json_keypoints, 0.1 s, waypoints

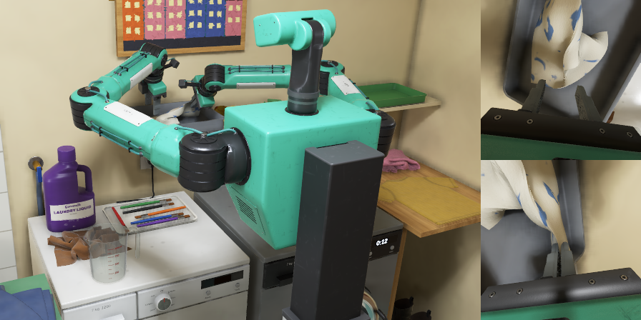R 805 -63 392, 77 1 -64, 64 0 77, 3. L 773 106 409, 38 -12 -92, -92 -13 -37, 50. Base. Camera -1011 776 991, 80 -46 -38, -48 -88 5
{"right": {"points": [713.0, -64.4, 469.0, 797.5, -62.7, 383.1, 812.2, -62.8, 400.5]}, "left": {"points": [726.9, 121.0, 518.4, 740.8, 101.6, 395.8, 804.8, 110.7, 421.3]}, "base": [0.0, 0.0, 0.000]}

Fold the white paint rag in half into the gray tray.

{"right": {"points": [712.9, -64.4, 468.1, 798.9, -62.7, 383.8, 811.7, -62.7, 399.3]}, "left": {"points": [731.4, 119.7, 518.6, 740.9, 100.5, 394.9, 809.0, 112.5, 420.1]}, "base": [-0.6, 0.0, 0.000]}
